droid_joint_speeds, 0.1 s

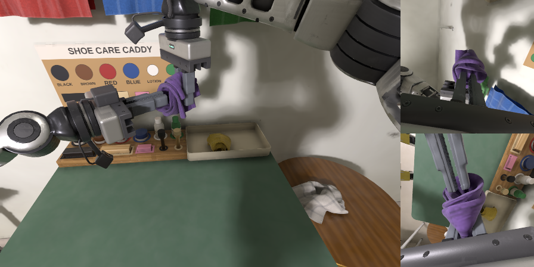R joints 109 9 -91 61 -74 101 -65, 516 -35 1081, 0 0 -100, 89 46 0, 15. L joints 80 53 -85 116 126 0 134, 488 19 1094, 47 -89 0, 88 46 6, 7. Torso joints 377. Base. Head -8 36. Camera 127 -12 1266, 80 -11 -59, -14 -99 0

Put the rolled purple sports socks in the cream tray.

[-0.01, 0.09, -0.01, -0.04, -0.03, 0.02, -0.14, 0.90, 0.00, 0.00, 0.00, 0.00, 0.00, 0.00, 0.00, 0.92, 0.000, 0.000, 0.000, 0.00, 0.00, 0.00]
